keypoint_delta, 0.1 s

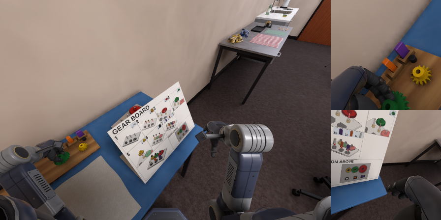R 183 467 273, 0 100 0, 0 0 100, 96, tips 15 -12 123, 21 106 124, 4 106 125, -13 107 122, -28 104 102. L -487 566 253, 0 100 -1, 47 0 -88, 17, tips 15 -28 125, 24 -59 126, 6 -61 126, -10 -41 57, -22 -41 51. Base. Head 0 46. Camera 1477, 0 72 70, 100 0 0

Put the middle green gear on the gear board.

R500500500 L519473522493501513509501488t501484495i499507498m500509496r499500499l500499499 B500500500
